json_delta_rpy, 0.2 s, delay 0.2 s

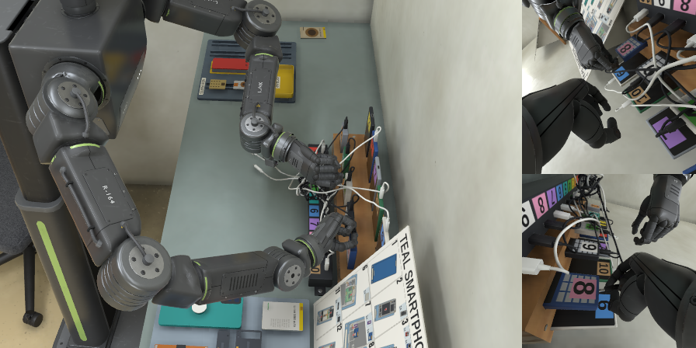R 606 -175 130, 89 21 -41, -4 92 39, 0, tips 5 36 87, 16 45 93, 6 38 52, -8 36 46, -19 35 42. L 568 -55 195, 96 23 -14, -23 97 0, 6, tips 14 -26 90, 15 -53 92, 5 -37 62, -9 -34 55, -18 -32 50. Base. Camera 492 -991 1109, -7 70 -71, 99 11 0

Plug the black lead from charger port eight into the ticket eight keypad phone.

{"right": {"thumb": {"thumb_x": -0.5, "thumb_y": -0.4, "thumb_z": 1.3}, "index": {"index_x": -0.8, "index_y": 1.0, "index_z": 1.1}}}
